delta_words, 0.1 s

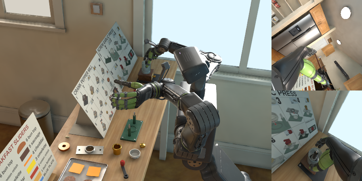R 75 1171 2046, -40 92 -2, -5 0 100, 70, tips 15 3 124, 23 88 126, 6 88 126, -10 42 58, -22 41 52. L -67 754 1124, -98 -17 4, 2 9 100, 96, tips 15 12 123, 21 -106 124, 4 -106 125, -13 -107 122, -28 -104 102. Base. Camera 1291, 0 56 83, 100 -1 0

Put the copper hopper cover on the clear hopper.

R right 1 down 2 tipaway 0 open 4t500499501i500502500m500502500r500497504l501499505 L away 1 B500500500
